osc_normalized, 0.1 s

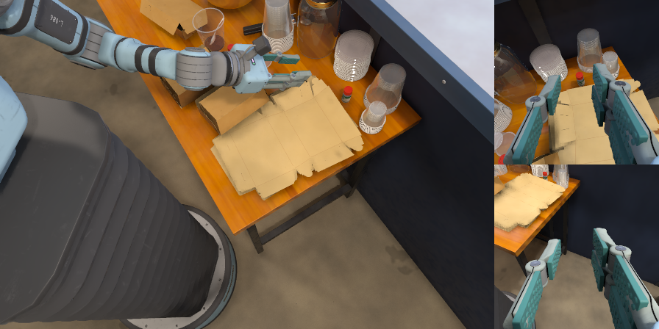R 418 -127 245, 38 81 -45, 92 -38 9, 36. L 398 418 240, 69 52 -51, 51 -84 -16, 36. Camera 476 -54 860, -18 35 -92, 96 24 -10

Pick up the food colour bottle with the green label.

[0.037, 0.126, 0.074, 0.038, 0.029, 0.067, 0.41, 0.054, 0.037, -0.007, -0.036, 0.004, 0.048, 0.41]
